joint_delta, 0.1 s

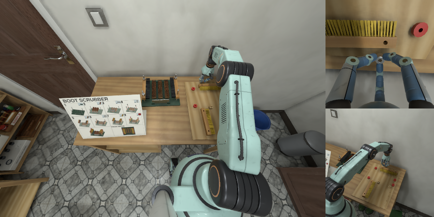R joints 11 68 43 1 62 -75, 674 -128 50, 1 0 -100, 44 90 1, 17, tips 0 -16 146, 14 8 146, -15 9 146. Torso joints 308. Base. Head 0 62. Camera 35 210 741, 47 0 -88, 0 -100 0

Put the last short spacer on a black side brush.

R489443569498493527485t500506497i491495495m508497497 B500500500
